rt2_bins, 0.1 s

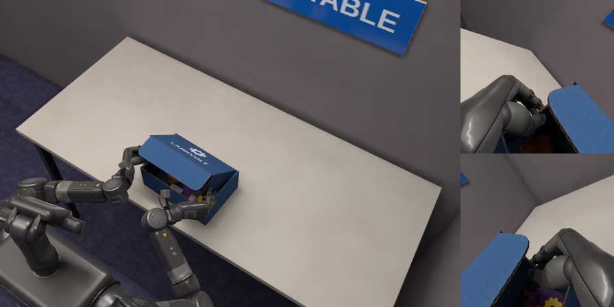R 535 -110 968, 93 19 -30, 20 -98 0, 0, tips 15 37 124, 21 52 126, 4 49 123, -12 48 121, -28 49 109. L 555 156 969, 90 -32 -30, -34 -94 0, 0, tips 15 -39 124, 21 -53 126, 4 -52 125, -12 -49 121, -27 -48 109. Base. Camera -141 -565 2297, 52 29 -81, 54 -84 4

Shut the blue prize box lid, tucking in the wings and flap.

0 128 127 128 128 128 128 254 127 122 130 129 134 130 128 128 129 128 128 128 128 128 128 128 128 128 128 128 128 255 128 128 128 128 128 128 128 128 128 128 128 128 128 128 128 128 128 128
